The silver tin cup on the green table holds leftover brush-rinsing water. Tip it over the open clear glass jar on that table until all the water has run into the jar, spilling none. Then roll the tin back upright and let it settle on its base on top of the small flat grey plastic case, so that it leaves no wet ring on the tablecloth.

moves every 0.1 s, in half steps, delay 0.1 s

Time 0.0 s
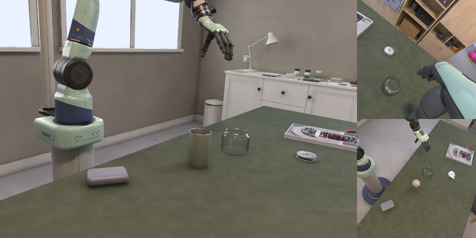C515 R535512531500600500577500437096t515488623i521606624m504606625r487607622l472604602e418446563

hold
R499504498501500497500
R496510495502502495500
R490524487504506488500
R484538476506508478500
R471556462509512470500
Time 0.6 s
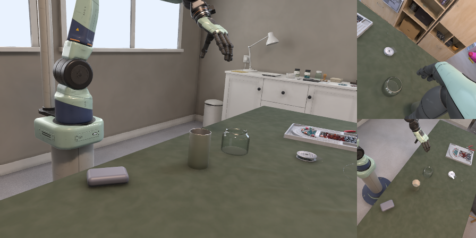C515 R534514530504600501576498436096t515488623i521606624m504606625r487607622l472604602e416445562

R461568451513514462500
R450578441516518459500
R443582435519518458500
R436584429521518457500
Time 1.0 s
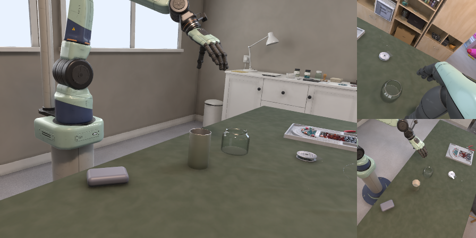C515 R529524522524597507569488429096t515488623i521606624m504606625r487607622l472604602e408443556

R431582427524516458500
R428582426524516458500
R430578423525516460500
R431576420525518460500
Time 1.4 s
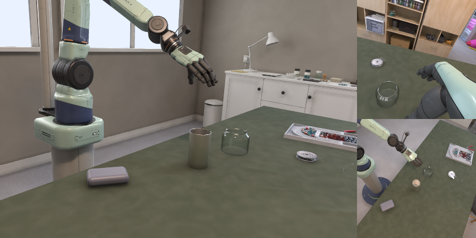C515 R520537511546588515559483421096t515488623i521606624m504606625r487607622l472604602e407443556

R432576418525518460500e597516514
R432578418526518459500e635530514
R433578420527518461500e669546500
R435578421529516460500
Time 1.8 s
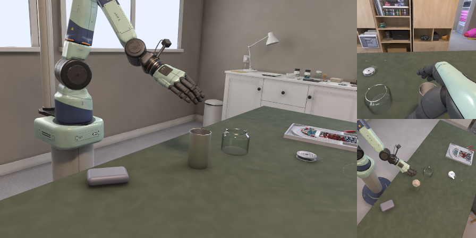C515 R510548498565573521547482414096t515488623i521606624m504606625r487607622l472604602e425447558

R440576423529516460500
R446576425529516460500
R451574427529516460500e666608389
R458572429529516460500e643614374
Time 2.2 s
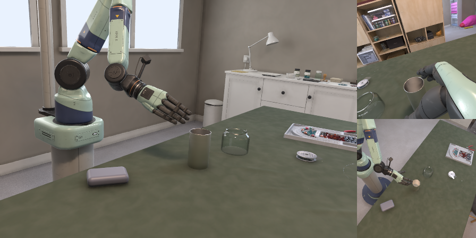C515 R502559486580554524536487408096t515488623i521606624m504606625r487607622l472604602e454460547

R466568434529516460500e615616369
R474564442526514463500
R481556454523514467500
R488544466517510473500
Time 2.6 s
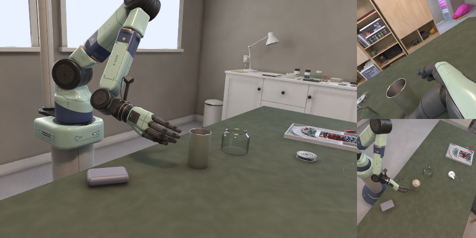C515 R498569476591533524527495404096t515488623i521606624m504606625r487607622l472604602e470477528

R495530476511508480500
R498518486508504488500
hold
hold
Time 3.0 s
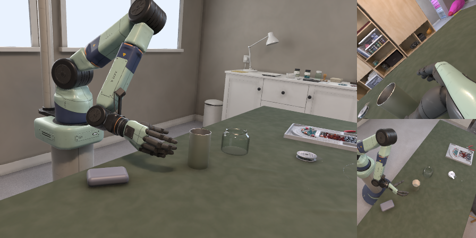C515 R497573472595521522523500403096t515488623i521606624m504606625r487607622l472604602e473483520

hold
hold
R510504503
R524508505t500505501i500495501m500495500r500495500l500497502
R543514510e513508521
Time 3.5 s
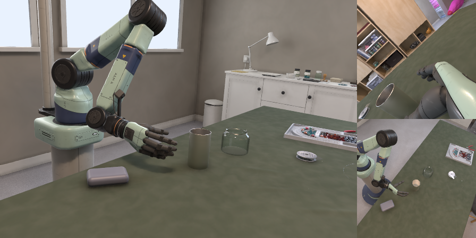C515 R497574472595521522522500403096t515488623i521605624m504606625r487607622l472604602e473483520

R559520513t500505501i500494501m500495500r500495500l500497502e518512527
R569524515t500503501i500499500m500499500r500496500l500497502
R574524517t500508501i500497500m500499500
R574522517t500501500i500501500
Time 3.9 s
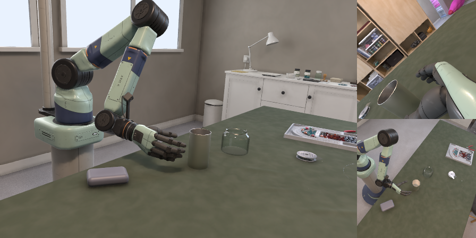C515 R506577474595521522523500403091t515494625i521599625m504601625r488600622l472599605e475485524

R570518517t500505501i500497501m500498500
R562514514t500497499i500500499m500498500
R553510513t500503499i500495500m500494500r500494500l500495502
R541504509t500508499i500490499m500488500r500488500l500489503e506502521
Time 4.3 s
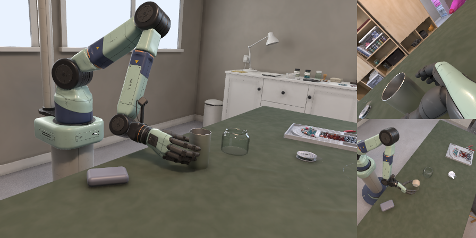C515 R517580476595521522523500403085t515498625i521597625m504599625r488598622l472597606e477486528

R528502506t500511500i500488500m500488500r500488500l500488503
Rt500512500i500488500m500488500r500488500l500488500
Rt500512500i500487500m500488500r500488500
Rt500499500i500499500m500492500r499500500l500500498
